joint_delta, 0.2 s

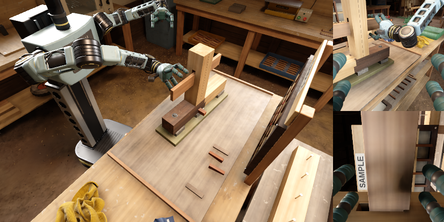R joints 113 -11 -129 79 -143 92 123, 636 4 289, 94 -35 1, 0 -1 -100, 75, tips 19 -45 131, 19 46 131, -19 46 130, -19 -46 131. L joints 136 115 -115 101 -26 82 -156, 378 387 349, 40 -91 -13, -91 -41 3, 95, tips 19 56 131, 19 -55 131, -19 -55 131, -19 55 131. Torso joints 667. Base. Camera 814 -603 807, -26 61 -75, 92 38 0

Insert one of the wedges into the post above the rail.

R538501537557525549496501t500500500i500501500m500501500r500499500 L500500500500500500500501t500500500i500500500m500499500r500500500 B500500500
